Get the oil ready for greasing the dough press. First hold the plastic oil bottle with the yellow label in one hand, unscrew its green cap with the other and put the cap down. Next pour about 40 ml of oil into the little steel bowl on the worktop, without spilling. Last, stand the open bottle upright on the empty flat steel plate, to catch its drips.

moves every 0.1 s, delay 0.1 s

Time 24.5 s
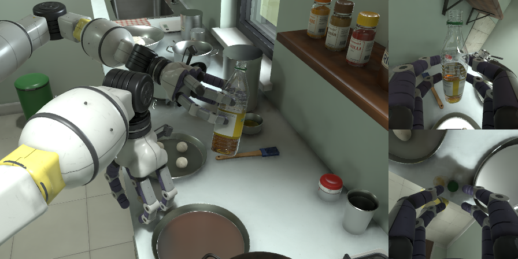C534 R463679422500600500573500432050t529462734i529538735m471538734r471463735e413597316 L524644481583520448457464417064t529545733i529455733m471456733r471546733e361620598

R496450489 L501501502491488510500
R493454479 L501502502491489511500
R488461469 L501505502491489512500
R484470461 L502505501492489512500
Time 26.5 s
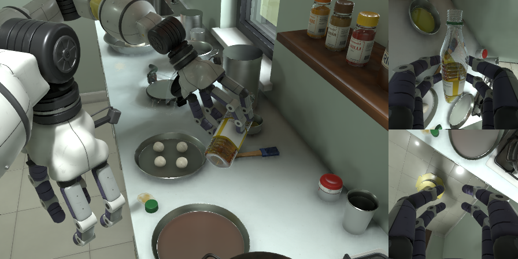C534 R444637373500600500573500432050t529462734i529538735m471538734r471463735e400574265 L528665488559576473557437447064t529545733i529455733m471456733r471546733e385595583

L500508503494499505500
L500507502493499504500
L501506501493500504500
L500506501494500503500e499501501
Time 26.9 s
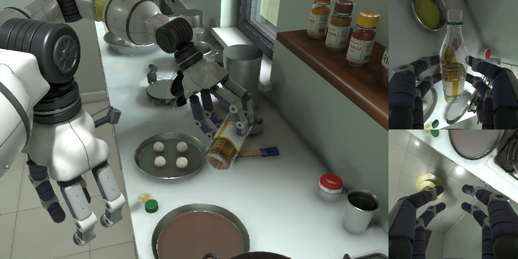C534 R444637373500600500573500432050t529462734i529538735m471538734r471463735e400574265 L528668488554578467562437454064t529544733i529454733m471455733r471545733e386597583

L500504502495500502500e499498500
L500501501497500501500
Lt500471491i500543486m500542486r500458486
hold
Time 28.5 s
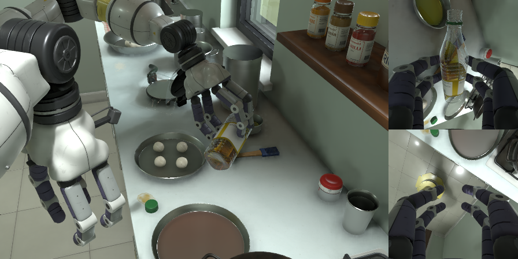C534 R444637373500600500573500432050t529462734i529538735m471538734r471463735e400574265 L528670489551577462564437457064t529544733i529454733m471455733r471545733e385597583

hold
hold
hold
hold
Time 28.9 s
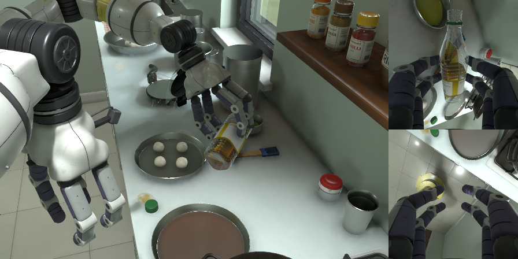C534 R444637373500600500573500432050t529462734i529538735m471538734r471463735e400574265 L528670489551577462564437457064t529544733i529454733m471455733r471545733e385597583

hold
L500498501497500501500
L500497501496500502500
L500497502495500502500
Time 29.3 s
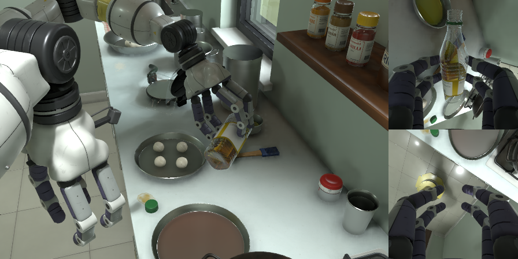C534 R444637372500600500573500432050t529462734i529538735m471538734r471463735e400574265 L528670489550577461565436458064t529544733i529454733m471455733r471545733e385597583

L500497501495500502500
L500498502495500502500
L501497502496500502500e501498499
L501497502496500502500
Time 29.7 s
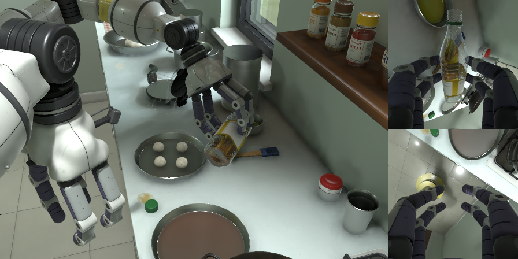C534 R444637373500600500573500432050t529462734i529538735m471538734r471463735e400574265 L528669489548576456567436462064t529544733i529454733m471455733r471545733e385599584

L501496501496500502500e500496499
L500499503496500503500
L501498502496500502500
L500498501
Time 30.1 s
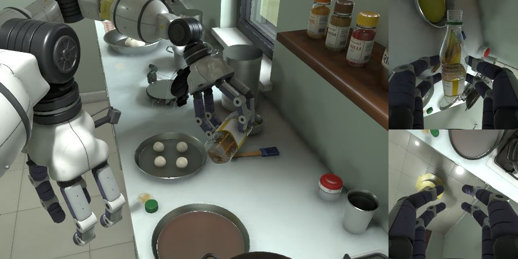C534 R444637373500600500573500432050t529462734i529538735m471538734r471463735e400574265 L528668490545575451569436466064t529544733i529454733m471455733r471545733e385597583

L500498501499499500500
hold
hold
hold
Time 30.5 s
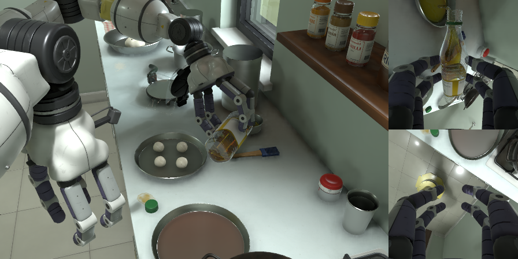C534 R444637372500600500573500432050t529462734i529538735m471538734r471463735e400574265 L529668490545574451569436468064t529544733i529454733m471455733r471545733e385598584

hold
hold
hold
hold
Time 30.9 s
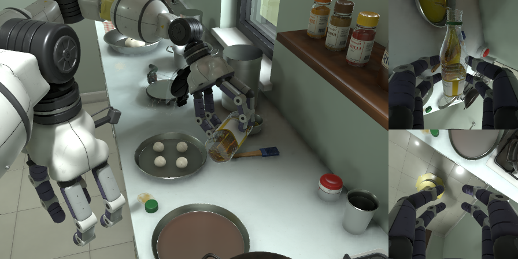C534 R444637373500600500573500432050t529462734i529538735m471538734r471463735e400574265 L529668490545574451569436467064t529544733i529454733m471455733r471545733e385598584

hold
hold
hold
hold
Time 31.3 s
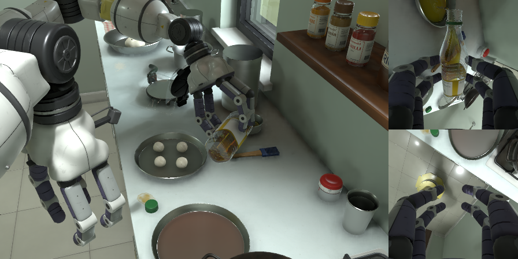C534 R444637373500600500573500432050t529462734i529538735m471538734r471463735e400574265 L529668490545574451569436467064t529544733i529454733m471455733r471545733e385598584

hold
hold
hold
hold
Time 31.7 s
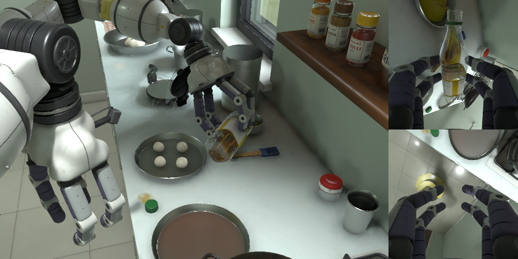C534 R444637373500600500573500432050t529462734i529538735m471538734r471463735e400574265 L529668490545574451569436467064t529544733i529454733m471455733r471545733e385598584

hold
hold
hold
hold
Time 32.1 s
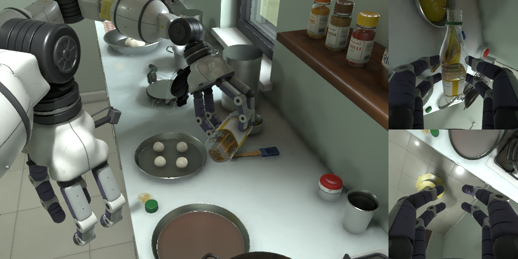C534 R444637373500600500573500432050t529462734i529538735m471538734r471463735e400574265 L529668490545574451569436467064t529544733i529454733m471455733r471545733e385598584

hold
hold
hold
hold
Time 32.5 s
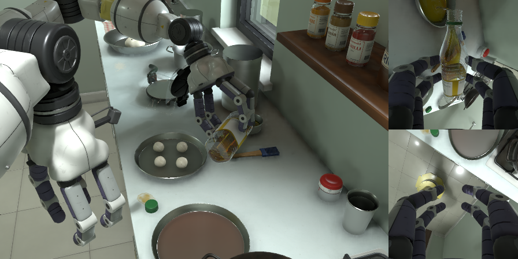C534 R444637373500600500573500432050t529462734i529538735m471538734r471463735e400574265 L529668490545574451569436467064t529544733i529454733m471455733r471545733e385598584

hold
hold
hold
hold
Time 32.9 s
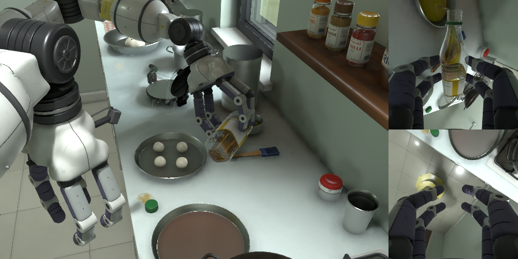C534 R444637373500600500573500432050t529462734i529538735m471538734r471463735e400574265 L529668490545574451569436467064t529544733i529454733m471455733r471545733e385598584

hold
hold
hold
hold
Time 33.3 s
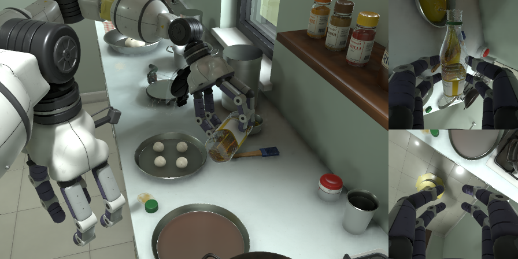C534 R444637373500600500573500432050t529462734i529538735m471538734r471463735e400574265 L529668490545574451569436467064t529544733i529454733m471455733r471545733e385598584

L499499500
L499500499503500499500
L499502499505500497500
L499502498507500496500
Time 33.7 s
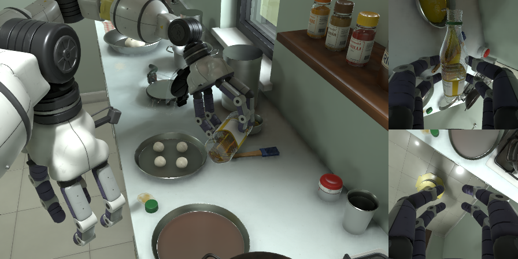C534 R444637373500600500573500432050t529462734i529538735m471538734r471463735e400574265 L528669490546575453569436466064t529544733i529454733m471455733r471545733e385598583

L498502498507500497500
L498502498507500497500
L499501499506500497500
hold
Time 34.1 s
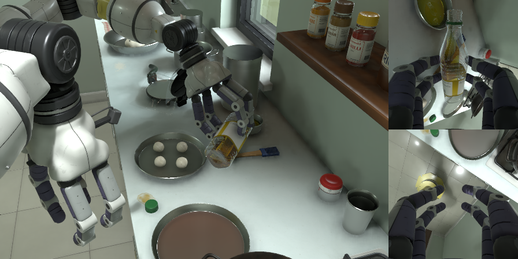C534 R444637372500600500573500432050t529462734i529538735m471538734r471463735e400574265 L528670490551577461565436459064t529544733i529454733m471455733r471545733e385594583

hold
L499500500
hold
hold
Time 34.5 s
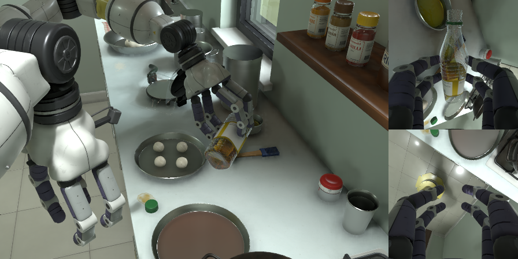C534 R444637373500600500573500432050t529462734i529538735m471538734r471463735e400574265 L528670490551577462565436458064t529544733i529454733m471455733r471545733e385593582

hold
hold
hold
hold
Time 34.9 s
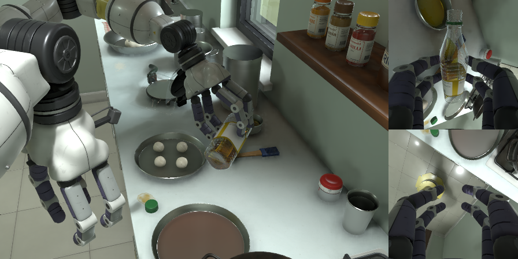C534 R444637373500600500573500432050t529462734i529538735m471538734r471463735e400574265 L528670490551577462565436458064t529544733i529454733m471455733r471545733e385593582

hold
hold
hold
hold
